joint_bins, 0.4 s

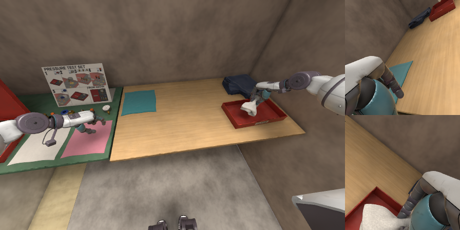R joints 72 84 -71 92 91 -38 -6, 654 -604 170, 1 2 -100, 98 21 2, 4, tips 13 38 153, 25 68 154, 9 56 78. L joints 81 84 -90 114 103 -22 -40, 576 368 141, 21 -10 -97, -62 76 -21, 25, tips 21 -27 153, 22 -90 155, 9 -54 93. Torso joints 529. Base. Camera 154 -9 700, 64 -7 -77, -12 -99 0

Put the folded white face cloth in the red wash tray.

122 128 134 95 152 128 101 0 128 128 128 128 128 128 128 128 128 128 128 128 128 128 128 128 54 128 128 128 128 128 128 128 128 128 128 128 128 128
